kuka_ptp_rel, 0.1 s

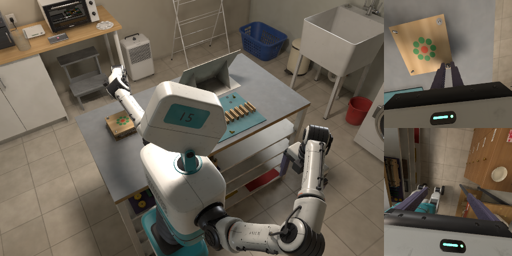R joints -16 138 46 101 140 -98 41, 359 -254 1238, 0 0 -100, 0 -100 0, 128. L joints 23 112 -79 48 -36 70 -74, 98 812 954, 0 0 -100, 5 100 0, 17. Torso joints 388. Base. Camera -222 -573 2132, 34 61 -72, 86 -52 -4

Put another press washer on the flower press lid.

L: PTP_REL {A1 -0.07, A2 -0.19, A3 0.09, A4 0.00, A5 -0.07, A6 -0.16, A7 0.13}
L: GRIP(13.4)
